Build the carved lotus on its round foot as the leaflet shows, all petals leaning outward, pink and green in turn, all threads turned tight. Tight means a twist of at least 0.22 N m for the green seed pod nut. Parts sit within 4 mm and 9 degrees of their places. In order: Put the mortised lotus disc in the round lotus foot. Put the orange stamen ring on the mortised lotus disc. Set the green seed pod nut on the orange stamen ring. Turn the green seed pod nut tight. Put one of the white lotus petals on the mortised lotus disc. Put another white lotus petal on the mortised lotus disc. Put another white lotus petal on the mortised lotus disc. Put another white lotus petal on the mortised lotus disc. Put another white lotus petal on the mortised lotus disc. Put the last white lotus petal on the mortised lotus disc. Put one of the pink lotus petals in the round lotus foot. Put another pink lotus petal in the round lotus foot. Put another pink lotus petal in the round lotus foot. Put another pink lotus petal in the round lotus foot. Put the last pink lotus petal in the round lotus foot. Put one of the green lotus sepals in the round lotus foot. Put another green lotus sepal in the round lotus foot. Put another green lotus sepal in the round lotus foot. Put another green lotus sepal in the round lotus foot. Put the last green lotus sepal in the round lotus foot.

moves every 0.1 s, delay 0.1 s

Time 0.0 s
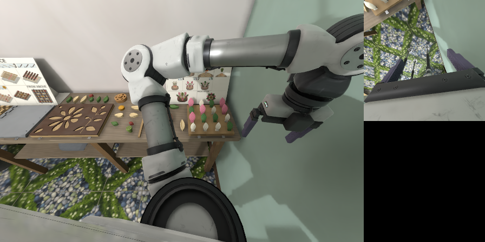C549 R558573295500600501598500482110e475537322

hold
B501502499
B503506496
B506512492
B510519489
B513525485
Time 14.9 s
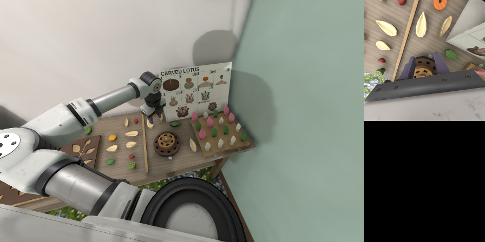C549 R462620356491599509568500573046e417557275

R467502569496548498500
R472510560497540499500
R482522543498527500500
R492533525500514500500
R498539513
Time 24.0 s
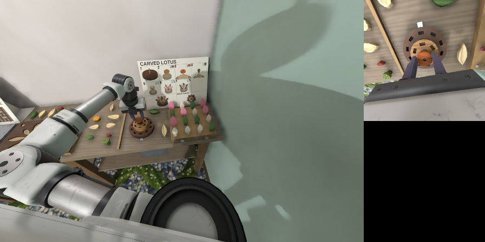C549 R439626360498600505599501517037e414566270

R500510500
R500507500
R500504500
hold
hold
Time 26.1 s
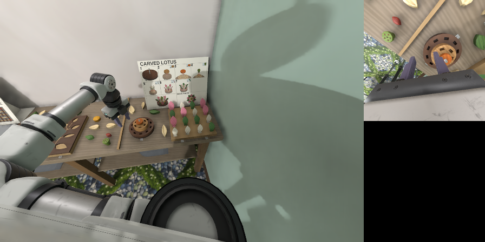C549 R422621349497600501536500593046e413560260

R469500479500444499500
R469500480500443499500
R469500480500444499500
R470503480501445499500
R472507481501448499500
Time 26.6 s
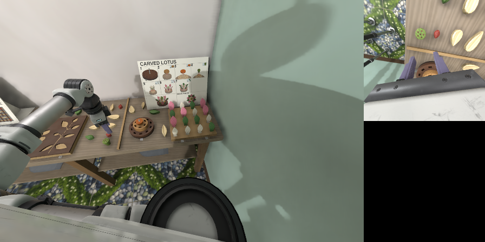C549 R406621338499600499440500580046e412557250

R478519486501460499500
R485528491500474500500
R493527496500487500500
R498517499
R500508500
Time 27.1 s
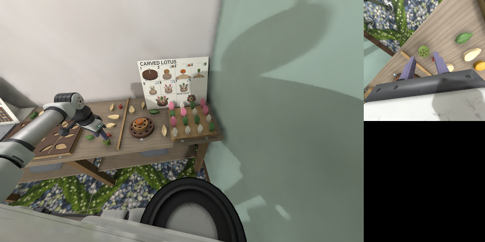C549 R398631333501600500407501538046e411560245

hold
hold
hold
R501507499500501500500
R501514499500502501500
R501517499
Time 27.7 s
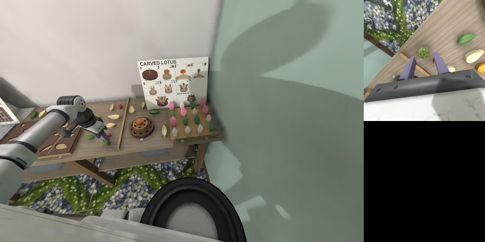C549 R398634333500600500408500539046e411562245

R500516500500500500479
R500513500
R500510500
R500505500
hold
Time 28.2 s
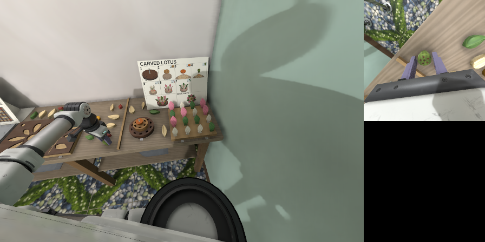C549 R398641333500600500408500539034e411565245

hold
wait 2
R500496500
R501489501500497500500
R507475505500487500500e502488501
R513462509500475500500e503481504
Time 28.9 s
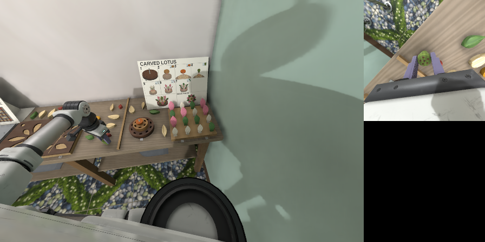C549 R399636334500600500405500532033e411563245

R520454513500461500500
R526453516500451499500
R529464519500446499500
R529477519500444500500
R529489519500444500500e506485518
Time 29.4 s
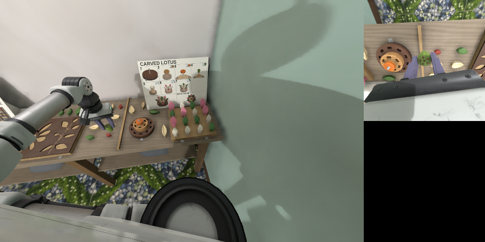C549 R410618341500600500409500459033e414552250

R529496518500444499500e502499517
R528500518500444499500e503499519
R528501519500444500500e503500520
R529500519500444500500e503501521
R529500518500444500500e505497521
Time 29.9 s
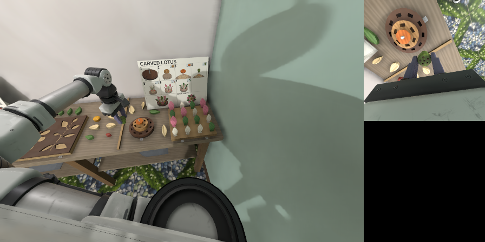C549 R427616351500600500496500400033e416548262

R528500518500445500500e504502521
R526500517500449500500e504503520
R520501513500460500500e504501516
R513502508500474500500
R506506504500487500500
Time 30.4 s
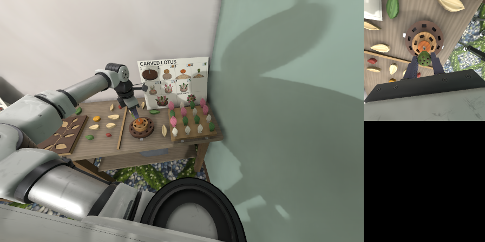C549 R439616359499600500567500426033e419548271

R502509501
R500507500
R500503500501500500500
hold
hold
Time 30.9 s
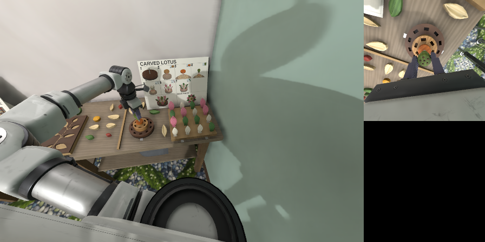C549 R439619359499600500570501429033e419549272

R500502500
R501505500499500500500
R501507500
R501506500
R500506500
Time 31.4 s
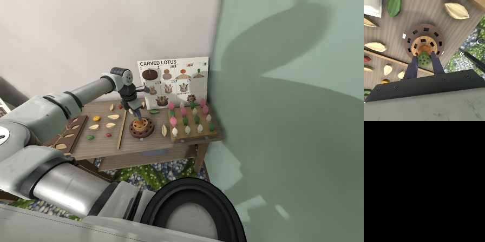C549 R439621359499600500570500429033e419549272

R500505500
R500504500
hold
hold
R500501500500524500500
R500501500500548500500
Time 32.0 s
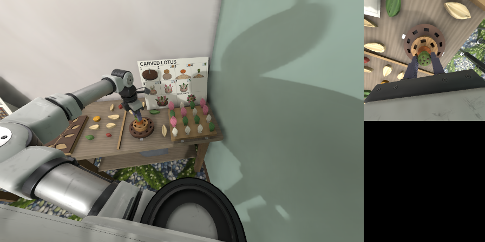C549 R439622359499600500568500427033e418551272

R500501500500559500500
R500501500500560500500
R500501500499561500500
R500501500499561500500
R500501500500560500500
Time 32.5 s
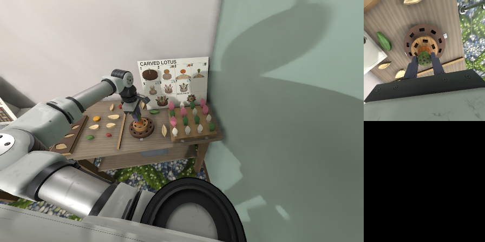C549 R439622359499600500481500402033e417555272

R500501501500560500500
R500501501500560500500
R500501501500560500500
R500501501500560500500
R501501501500560500500
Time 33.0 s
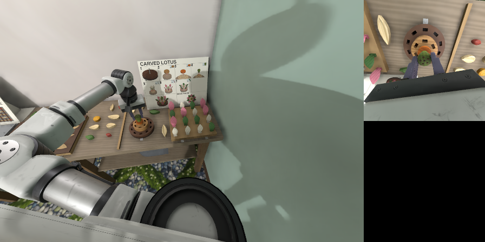C549 R439622359499600500405499470033e416559272

R501501501500560500500
R501500501500560500500
R501500501500560500500
R501500501500560500500
R501500501500560500500
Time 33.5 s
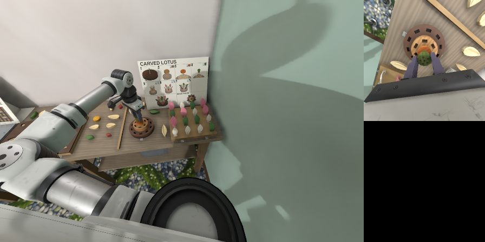C549 R439622359499600500428499569033e415563272

R502500501500560500500
R502500501500561500500
R502500501499561500500
R502500500499560500500
R502500500499560499500
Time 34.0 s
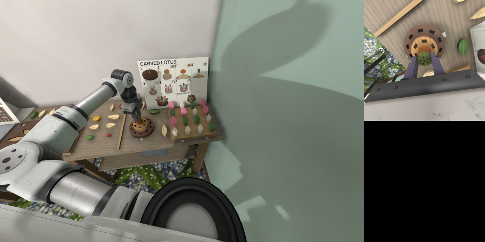C549 R439622359499600500527500596033e415566272

R502500500499560499500
R502500500499560500500
R502500500500560500500
R502500500500557500510
R501500500499537500500
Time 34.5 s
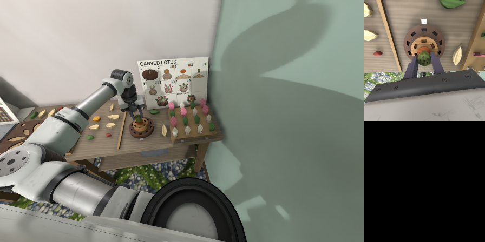C549 R439622359499600500599501513033e415569272

hold
hold
hold
hold
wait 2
R500500500501476500500e499503498
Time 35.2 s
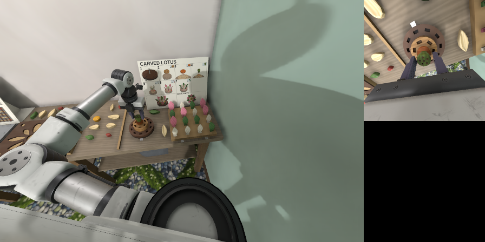C549 R439623359499600500600501491043e415569273

R500500500501452500500
R500500500500441500500
R500500500500440500500
R500500500500439500500
R500500500501439500500
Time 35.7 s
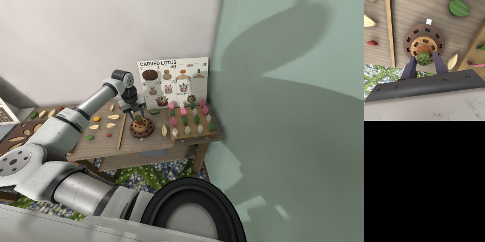C549 R439623359499600500579501562043e415569273

R500500500501440500500
R500500500501440499500
R500500500500439499500
R500500500500439500500
R500500500500440500500
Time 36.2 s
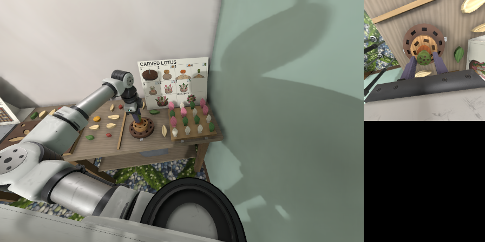C549 R439623359499600500481500598043e415566272

R500500500501440500500e500497498
R499499500501439500500
R500499500500439500500
R500500500500440500500
R500501500501440500500
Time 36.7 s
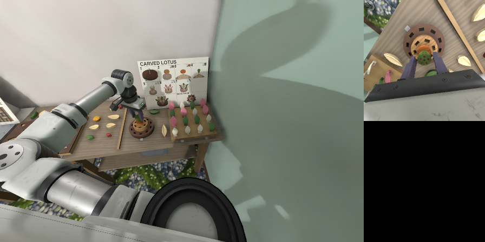C549 R439622359499600500402499518043e416562272

R500500500501440500500
R500499500500439500500
R500500499500439500500
R500500500501440500500e501494499
R500500500501440500500
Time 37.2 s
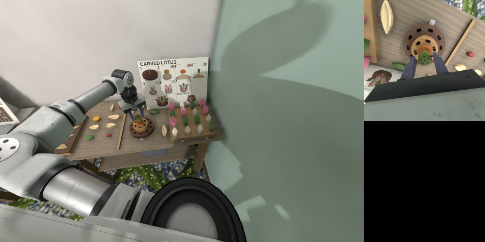C549 R439623359499600500438499422043e416557272

R500500500500440499500
R500500500500439500500
R500500500500439500500
R500500500500440500500
R500500500501444500482
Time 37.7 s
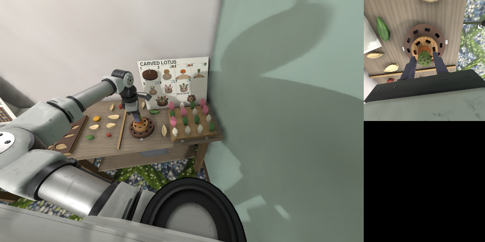C549 R439623359499600499541500409043e418552272

R500500500501464500500e502494500
R500500500500486500500
hold
hold
R500500500500500500500
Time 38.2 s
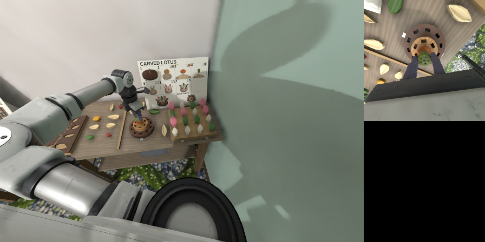C549 R439622359499600500575500434033e419550272

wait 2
R500500500500524500490
R500500500500548500500
R500500500500560500500
R500500500500560500500
R500500500500560500500
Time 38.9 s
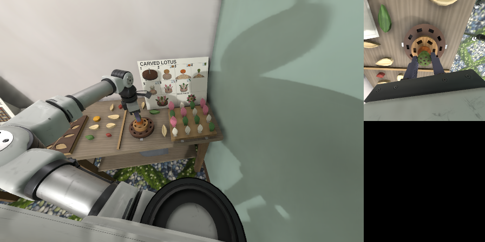C549 R439623359499600500519500402033e417554272

R500500500499560500500
R500500500499561500500e497514501
R500500500500561500500
R500500501500560500500
R501500501500560501500
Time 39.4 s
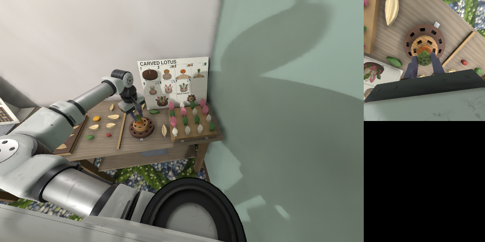C549 R439623359499600500422500437033e416560272

R501500501500561500500
R501500501500561500500
R501500501500560500500
R501499501500560500500
R501499501500561500500
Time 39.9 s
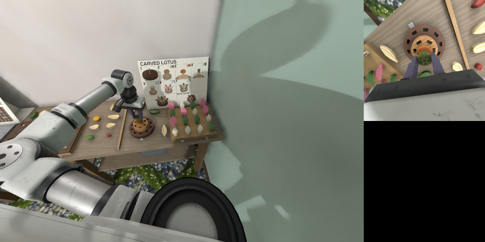C549 R439623359499600500404499529033e415563272

R501499501500561500500
R501499501500561500500
R501499501500561500500
R502499501500560500500
R502499501500560500500
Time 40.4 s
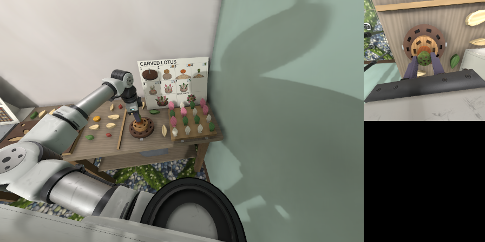C549 R439623359499600500482500598033e415566272

R502499501499561500500
R502499500499561500500
R502499500499561500500
R501499500499561500500
R501499500499560500500
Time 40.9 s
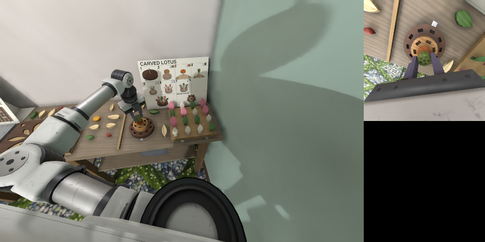C549 R439623359499600500578501562033e415568272

R501499500499556500510
R502499500500537500500
hold
hold
hold
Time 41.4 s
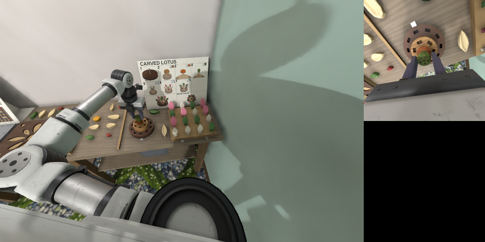C549 R440623359500600500600500491042e415569272

hold
hold
hold
R499500500500476500500
R499500500500452500500e500500500
R500500500500440500500
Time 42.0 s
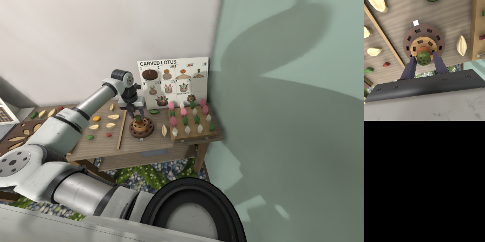C549 R439622359499600500599501514043e415569272

R500500500500440500500
R500500500500440500500
R500500500501440500500
R500501500501439500500
R500500500501439500500
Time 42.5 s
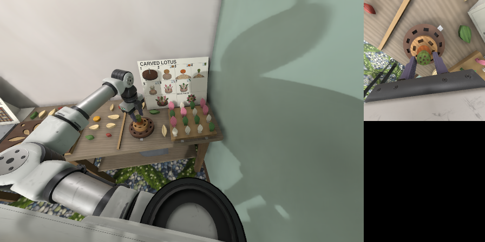C549 R439623359499600500535500594043e415567272

R500500500500439499500
R500500500500440499500
R500500500500440500500e500498499
R500500500501440500500
R500500500501439500500
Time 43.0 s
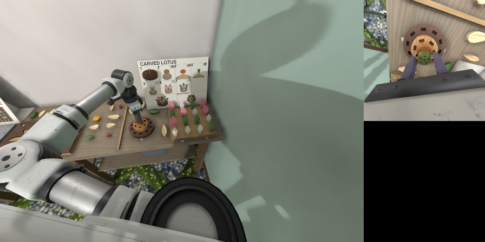C549 R440623359499600500425499567043e415565272

R499500500500439500500
R500500500500440500500
R500500500500440500500
R500500499501440500500
R500500500501439500500
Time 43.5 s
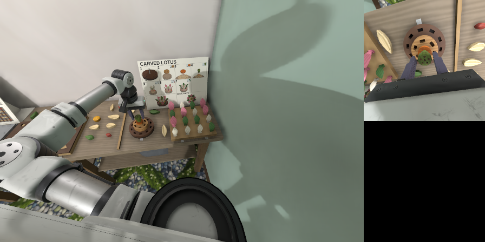C549 R439623359499600500406499465043e416560272

R500500500500439500500
R500500500500439500500e502494502
R500500500501440500500
R500500500501440500500
R500500500500440500500
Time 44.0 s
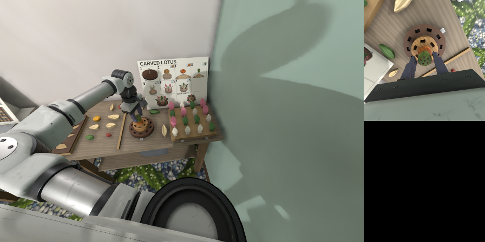C549 R439623359499600500488500401043e417556272

R500500500500439500500
R500500500500439500500
R500500500501444500482
R500500500501464500500
hold
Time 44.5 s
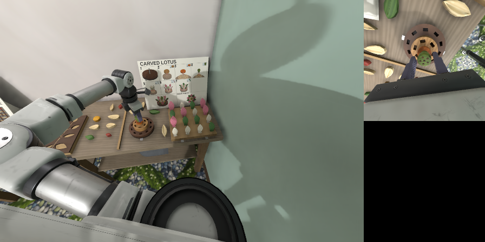C549 R439623359499600500572501430043e418551272

R500500500
hold
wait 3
R500500500499524500500
R500500500499548500500e496513500
R501500500499559499500
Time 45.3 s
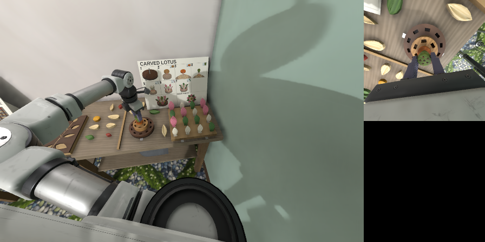C549 R439623359499600500559501419033e418552272

R501500500500560499500
R501500500500561500500
R500500500499561500500
R500500500499560500500
R500500500499560500500
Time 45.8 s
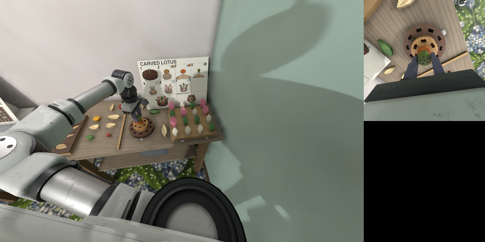C549 R439623359499600500466499406033e416557272

R501500500500561500500
R501500501500561500500
R501500501499561500500
R501500501499560500500
R501500501500560500500
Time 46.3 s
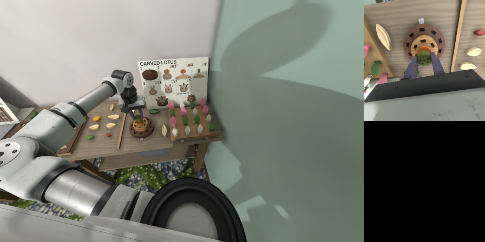C549 R439623359499600499400499497033e416562272

R501500501500561500500
R501500501500561500500
R501500501500561500500
R501500501500561499500
R501500501500561499500
